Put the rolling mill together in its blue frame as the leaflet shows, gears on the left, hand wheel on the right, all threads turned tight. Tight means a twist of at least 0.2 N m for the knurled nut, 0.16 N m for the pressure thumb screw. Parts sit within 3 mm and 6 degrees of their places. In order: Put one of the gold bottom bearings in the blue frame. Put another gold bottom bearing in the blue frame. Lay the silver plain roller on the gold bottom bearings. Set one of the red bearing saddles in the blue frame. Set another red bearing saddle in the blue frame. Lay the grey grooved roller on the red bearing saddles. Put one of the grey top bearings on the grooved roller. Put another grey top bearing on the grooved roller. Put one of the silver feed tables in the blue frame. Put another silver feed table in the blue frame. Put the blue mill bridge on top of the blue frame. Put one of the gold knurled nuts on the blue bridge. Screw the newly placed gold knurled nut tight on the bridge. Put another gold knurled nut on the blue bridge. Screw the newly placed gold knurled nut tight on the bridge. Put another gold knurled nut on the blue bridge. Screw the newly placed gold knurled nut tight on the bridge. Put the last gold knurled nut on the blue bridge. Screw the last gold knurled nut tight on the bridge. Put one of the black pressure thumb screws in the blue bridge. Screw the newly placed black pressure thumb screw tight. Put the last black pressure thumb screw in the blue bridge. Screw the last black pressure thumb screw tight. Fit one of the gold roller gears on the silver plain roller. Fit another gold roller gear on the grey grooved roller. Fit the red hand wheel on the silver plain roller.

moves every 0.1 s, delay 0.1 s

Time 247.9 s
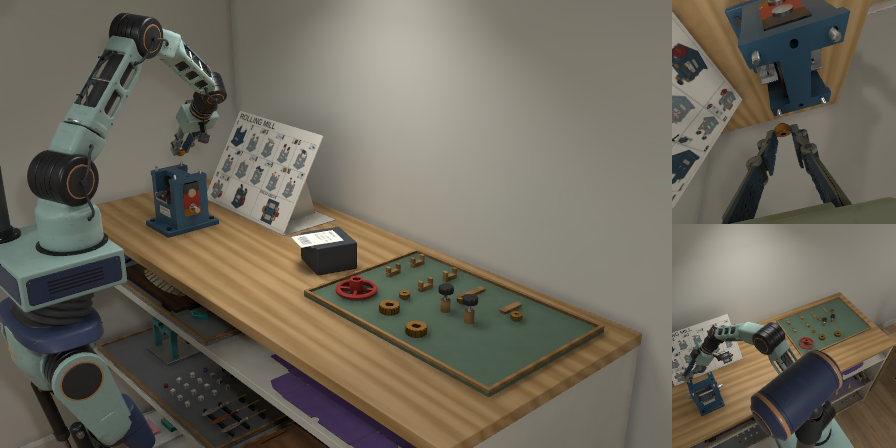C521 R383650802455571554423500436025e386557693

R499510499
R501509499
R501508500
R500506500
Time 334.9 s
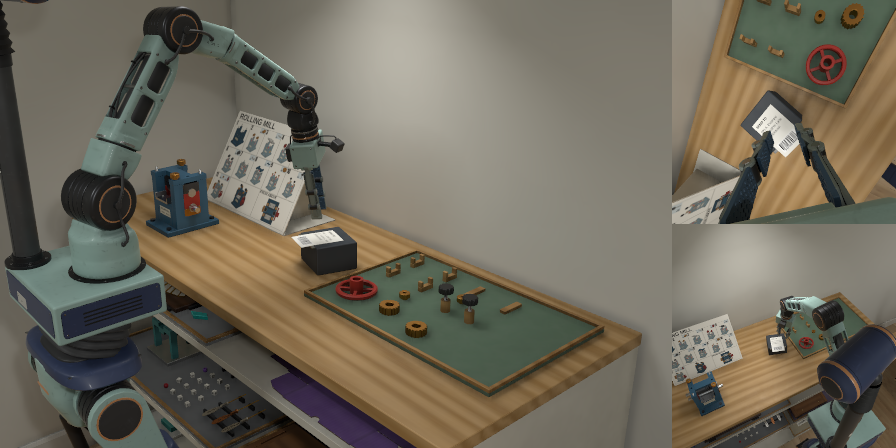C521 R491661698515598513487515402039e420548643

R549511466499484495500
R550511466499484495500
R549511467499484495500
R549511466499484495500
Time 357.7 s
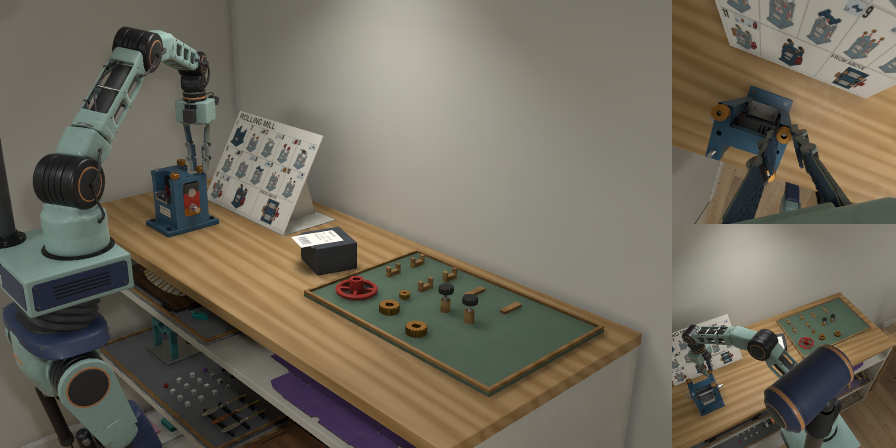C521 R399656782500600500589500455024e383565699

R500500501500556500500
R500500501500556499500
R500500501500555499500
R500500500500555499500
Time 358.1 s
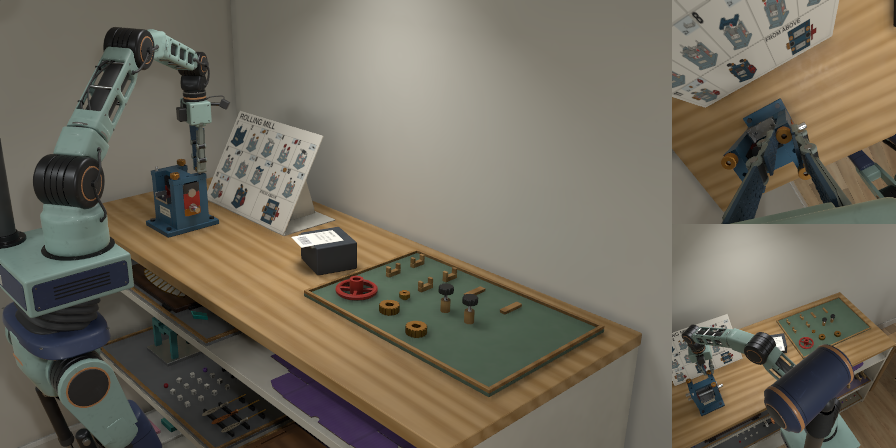C521 R399656782500600500526500403024e378564700

R500500500500555499500
R501500500500555500500
R501500500500555500500
R501500500500555499500
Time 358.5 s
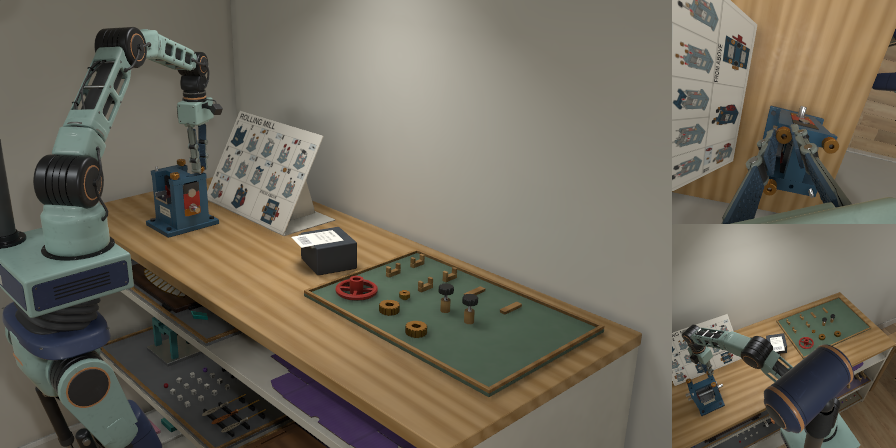C521 R399656782499600500445500416024e374564702

R500500500499555499500
R501500500499555499500
R501500500500551499510
R501500500500532499508
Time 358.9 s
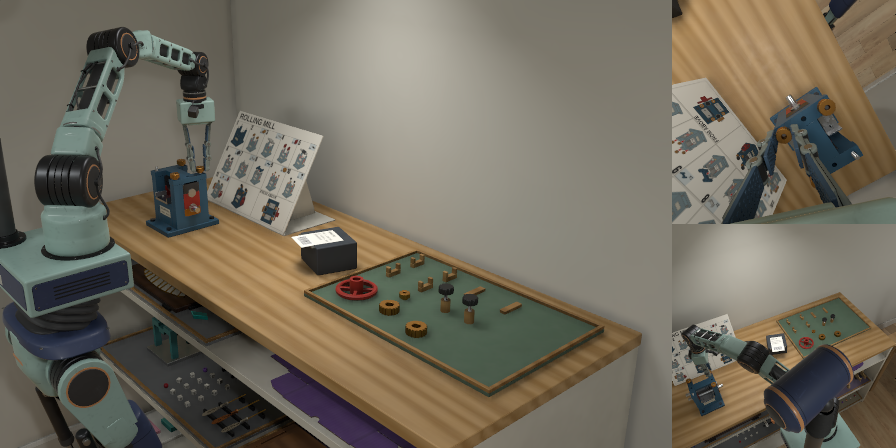C521 R399656783499600500402499482026e369565703

hold
R499500500500501500500
R499500500500496500500
R500500500500477500500
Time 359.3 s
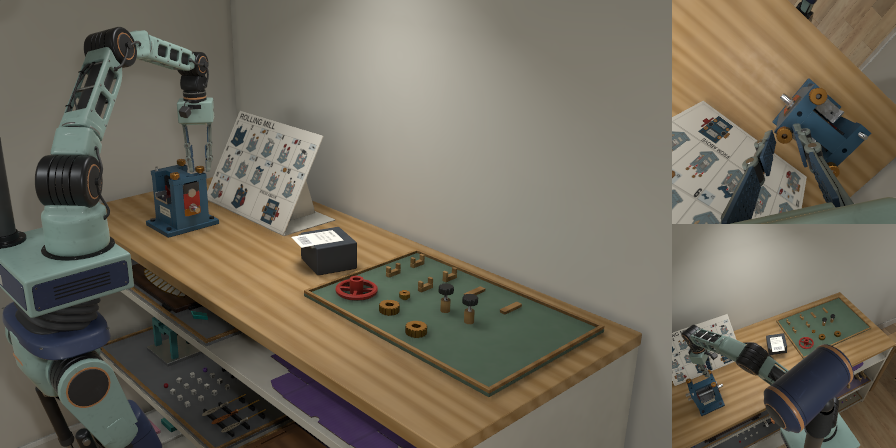C521 R399656782500600500400500492033e368566704

R500500500500456500500
R501500500500446500500
R500500500500445501500
R500500500500445501500
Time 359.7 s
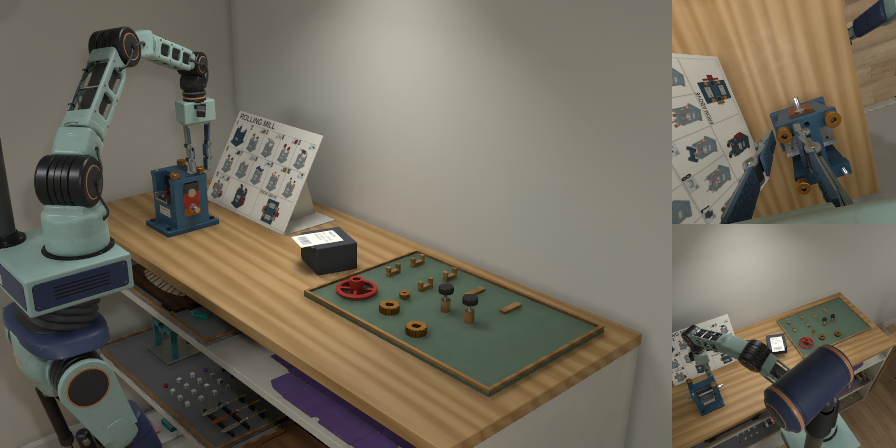C521 R399656783500600500433500426033e372565702

R500500500500444500500
R500500500500445500500
R499500500500445501500
R500500500500445501500
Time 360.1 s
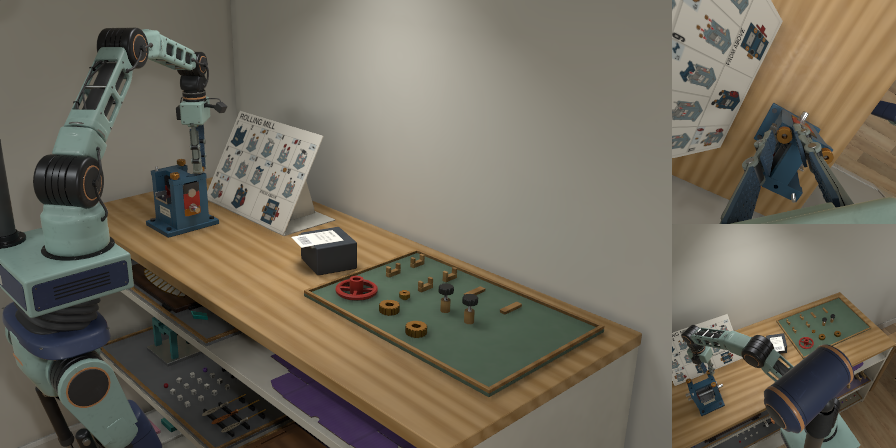C521 R400656783500600500500500400033e376564701

R500500500500445500500
R500501500500445500500
R500501500500445500500
R500500500500445500500
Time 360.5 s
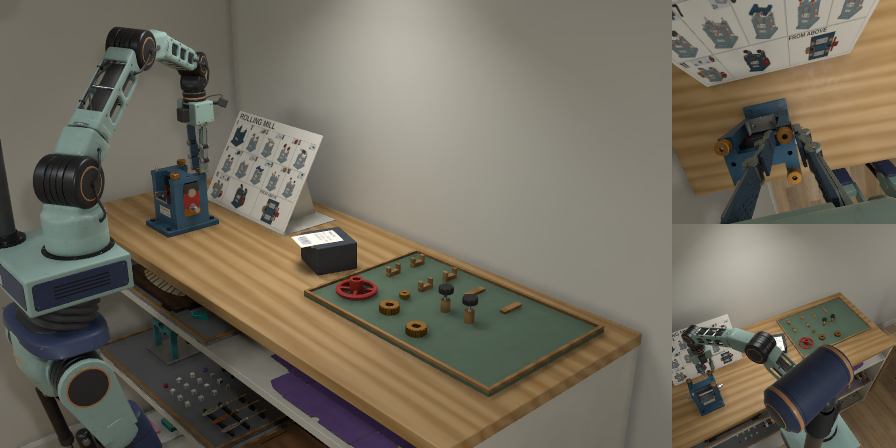C521 R399656783500600500581500442033e382564699

R500500500500445500500
R500500500500445501500
R500500500500445501500
R500500500500445500500
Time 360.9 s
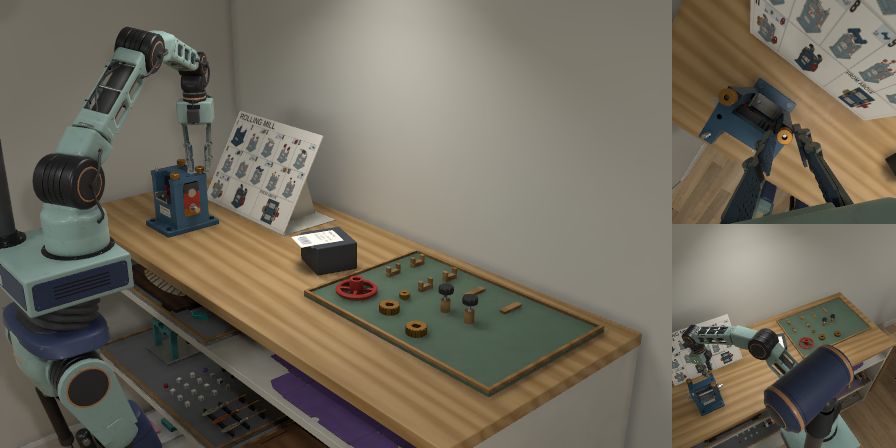C521 R400656783499600500597501523033e387565698

R500500500500446500500
R500500500500445500500
R500500500500445500500e514505497
R499500500500445500500
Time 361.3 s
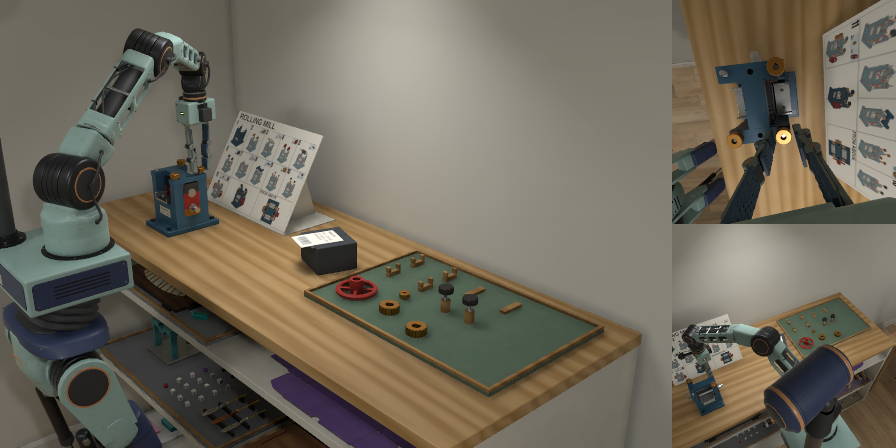C521 R400656783500600500557500582033e391567698

R500500500500445500500
R500500500500445501500
R500501500500445501500
R500500500500446500500
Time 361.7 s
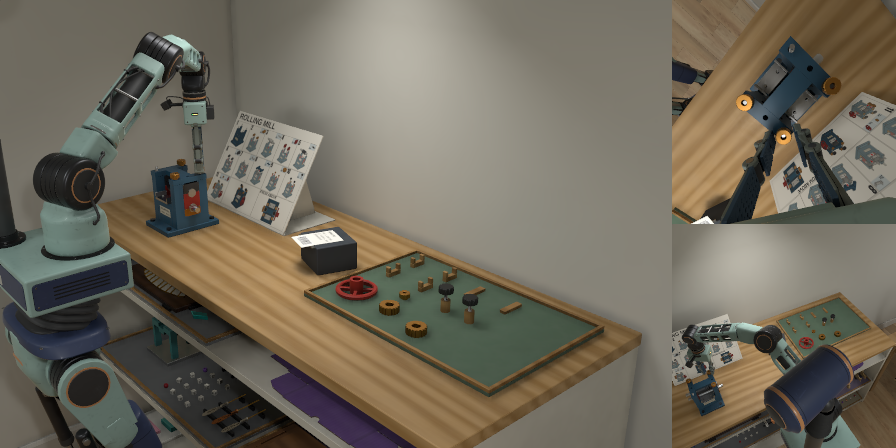C521 R400656783500600500467500595033e398570697

R499500500501449500481
R500500500501468500500
R501500500500489500500
hold
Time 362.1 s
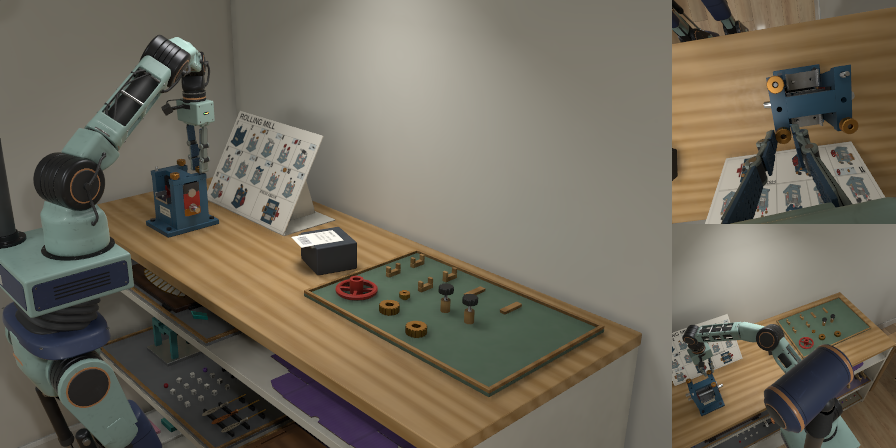C521 R400656782500600500427500568025e400571696

hold
hold
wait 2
R499500501500524500500
R499500501500547500500
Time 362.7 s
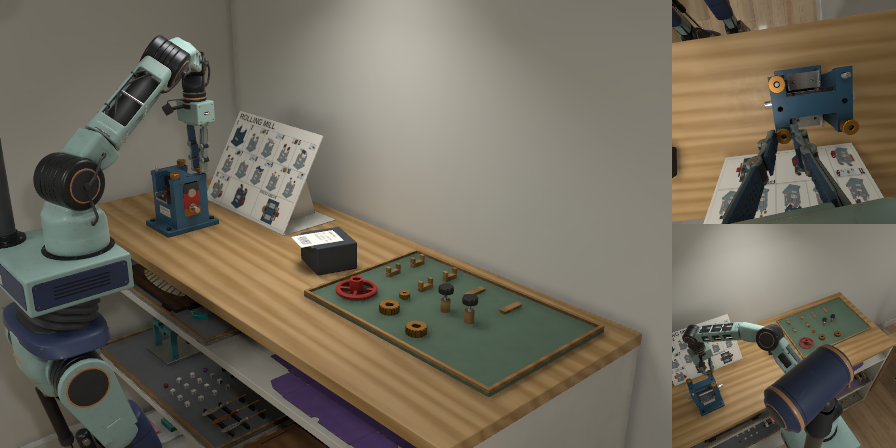C521 R400656782500600500430500571024e399571696

R499500501500554500500
R499500501500555500500
R499500501500556499500
R499500501500555499500
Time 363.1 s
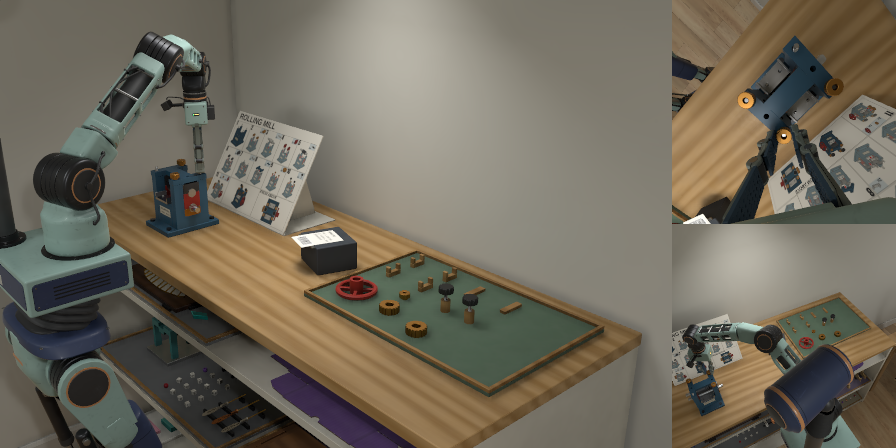C521 R400656782500600500504500600024e394568697

R499500501500555500500
R499500501500555500500
R499500501500555500500
R500500501500556500500
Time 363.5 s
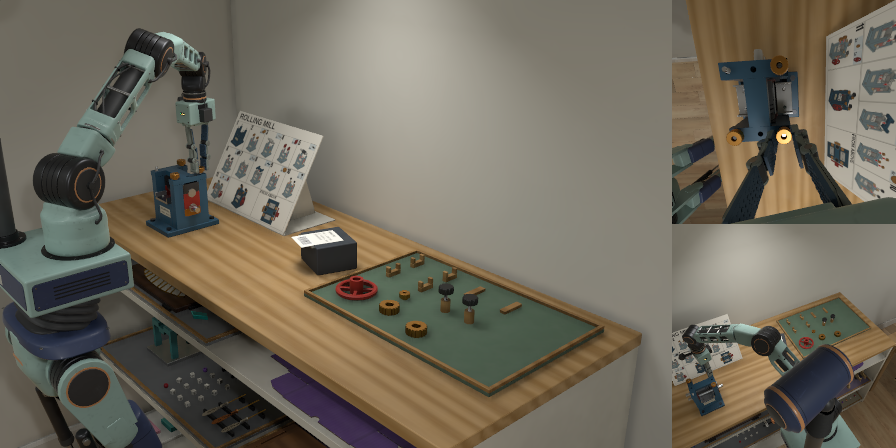C521 R400656782500600500577500564024e389566698

R500500501500555500500
R500500501500555500500
R500500501500556500500
R500500501500555499500e491499502
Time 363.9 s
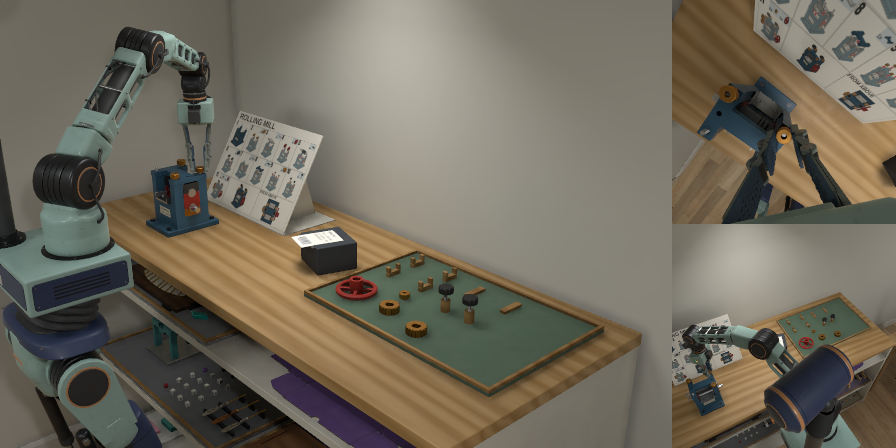C521 R400656782500600500599500484024e384565699

R500500501500555499500
R500500501500555500500
R500500500500554500500
R500500500500555500500
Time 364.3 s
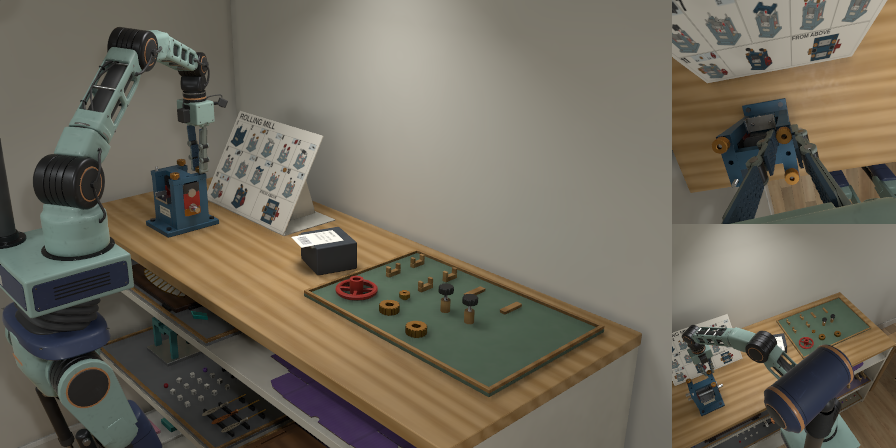C521 R399656782500600500555500416024e380564700

R500500500500555499500
R500500500500556499500
R500500500500555499500
R500500500500555500500
